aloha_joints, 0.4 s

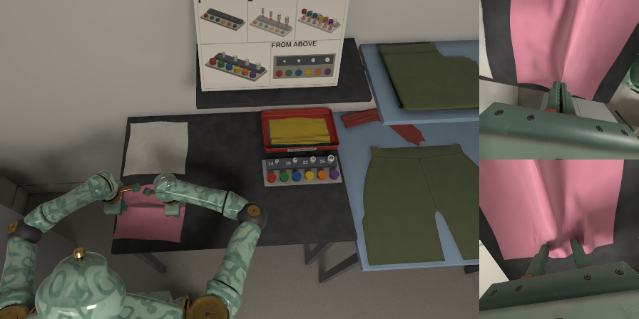R joints 94 30 -84 104 116 -113 20, 516 -108 20, 0 0 -100, 100 -1 0, 43. L joints 85 23 -66 101 125 -137 34, 519 83 53, 0 -1 -100, -100 0 0, 2. Torso joints 174. Base. Camera 100 -313 1197, 46 -3 -89, -6 -100 0
[1.483, 0.400, -1.151, 1.769, 2.178, -2.399, 0.585, 0.02, 1.648, 0.527, -1.465, 1.807, 2.031, -1.968, 0.348, 0.39, 0.174, 0.000, 0.000, 0.000]

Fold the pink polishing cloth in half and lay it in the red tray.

[1.483, 0.400, -1.150, 1.769, 2.178, -2.399, 0.584, 0.04, 1.633, 0.512, -1.469, 1.794, 2.010, -1.958, 0.344, 0.39, 0.174, 0.000, 0.000, 0.000]
